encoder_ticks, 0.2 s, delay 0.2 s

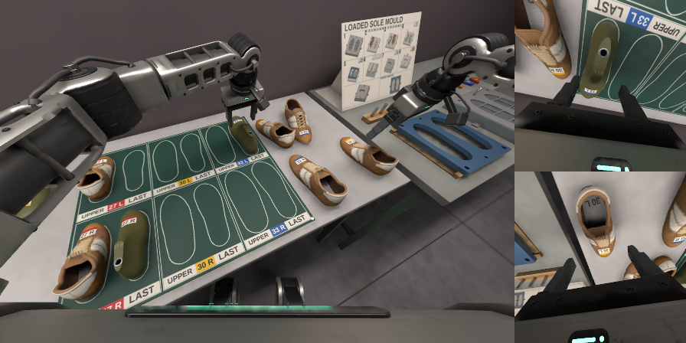R joints 98 64 -103 86 -84 71 -7, 518 -370 125, 21 11 -97, -48 88 0, 96. L joints 84 6 -85 54 -111 86 -105, 597 53 100, 21 10 -97, -45 89 0, 71. Torso joints 362. Base. Head 0 53. Camera 114 0 447, 61 0 -79, 0 -100 0
3166,2771,875,3023,1088,2854,1966,96,3004,2115,1077,2667,791,3028,858,71,362,0,0,2048,2049,2647

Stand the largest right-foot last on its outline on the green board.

3166,2771,875,3023,1088,2853,1966,96,2988,2295,1118,2859,826,3117,1093,74,362,0,0,2048,2049,2647
